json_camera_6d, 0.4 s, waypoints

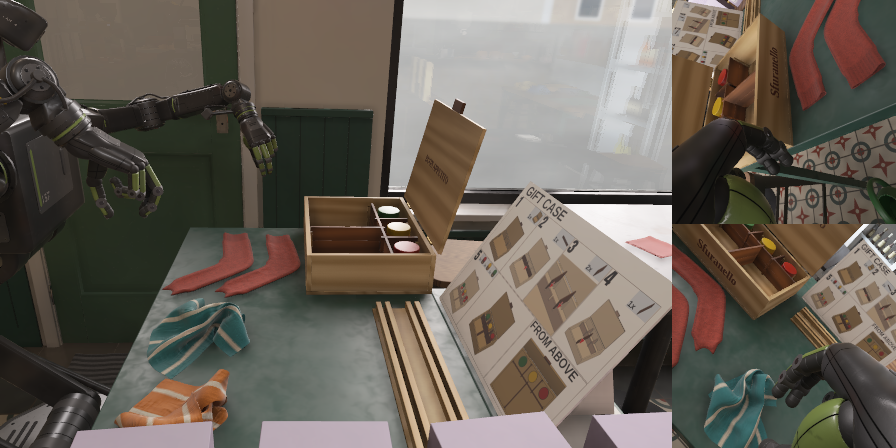R -337 -24 807, -4 92 39, 94 -10 33, 37, tips 15 21 124, 24 73 125, 6 73 125, -10 40 66, -22 39 59. L -212 -163 1435, 19 85 48, -45 -36 82, 57, tips 15 -11 125, 24 -82 126, 6 -83 125, -10 -40 66, -21 -39 59. Base. Camera 1347, 4 -92 -38
{"right": {"position": [-0.337, -0.024, 0.807], "rotation": [-0.345, -0.378, 0.859, 0.938, -0.097, 0.334], "gripper": 0.037, "thumb": [0.015, 0.021, 0.124], "index": [0.024, 0.073, 0.125], "middle": [0.006, 0.073, 0.125], "ring": [-0.010, 0.040, 0.066], "little": [-0.022, 0.039, 0.059]}, "left": {"position": [-0.212, -0.163, 1.435], "rotation": [-0.873, 0.375, -0.312, -0.447, -0.360, 0.818], "gripper": 0.057, "thumb": [0.015, -0.011, 0.125], "index": [0.024, -0.082, 0.126], "middle": [0.006, -0.083, 0.125], "ring": [-0.010, -0.040, 0.066], "little": [-0.021, -0.039, 0.059]}, "base": [0.000, 0.000, 0.000]}

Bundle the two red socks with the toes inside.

{"right": {"position": [-0.309, -0.015, 0.855], "rotation": [-0.448, -0.364, 0.817, 0.893, -0.135, 0.430], "gripper": 0.044, "thumb": [0.015, 0.017, 0.124], "index": [0.024, 0.077, 0.125], "middle": [0.006, 0.077, 0.125], "ring": [-0.010, 0.040, 0.066], "little": [-0.021, 0.039, 0.059]}, "left": {"position": [-0.198, -0.143, 1.398], "rotation": [-0.908, 0.310, -0.280, -0.387, -0.373, 0.843], "gripper": 0.044, "thumb": [0.015, -0.020, 0.124], "index": [0.023, -0.074, 0.125], "middle": [0.006, -0.078, 0.125], "ring": [-0.010, -0.040, 0.065], "little": [-0.021, -0.039, 0.059]}, "base": [0.000, 0.000, 0.000]}
